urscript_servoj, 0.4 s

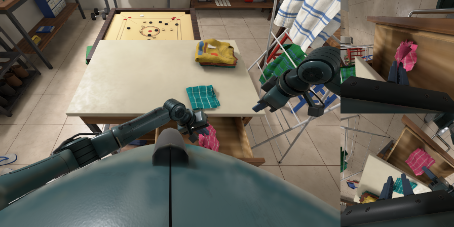R joints 38 67 -44 120 66 -83 -2, 424 -299 938, 25 7 -97, -70 70 -12, 23. L joints 36 4 -64 73 58 -56 49, 408 -146 774, -1 -64 -77, 0 77 -64, 3. Torso joints 436. Base. Head 0 55. Camera 101 0 1352, 57 0 -82, 0 -100 0
servoj([0.6691, 1.1670, -0.7686, 2.0877, 1.1508, -1.4435, -0.0317]) # right
rq_move(202) # right
servoj([0.6224, 0.0688, -1.1216, 1.2760, 1.0198, -0.9717, 0.8553]) # left
rq_move(248) # left
set_torso([0.436])
set_base([0.000, 0.000, 0.0000])
set_head([0.0006, 0.9612])

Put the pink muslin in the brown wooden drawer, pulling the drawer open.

servoj([0.6696, 1.1670, -0.7685, 2.0879, 1.1510, -1.4444, -0.0315]) # right
servoj([0.6077, 0.1810, -1.1204, 1.3498, 1.0702, -0.9749, 0.8118]) # left
rq_move(242) # left
set_base([0.000, 0.000, 0.0002])
